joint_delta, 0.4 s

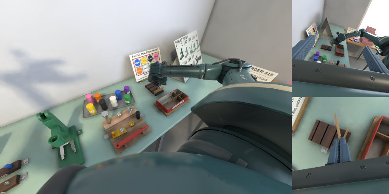R joints 66 69 -79 108 41 -86 -82, 484 -446 100, 34 -50 -80, -82 -57 1, 2. L joints 69 36 -23 81 -51 82 -38, 501 150 480, -2 -100 -7, -100 2 7, 110. Torso joints 444. Base. Head -36 45. Camera 95 -48 517, 57 -42 -70, -59 -81 0

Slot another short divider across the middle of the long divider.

R466648490617502657379498 B500500500
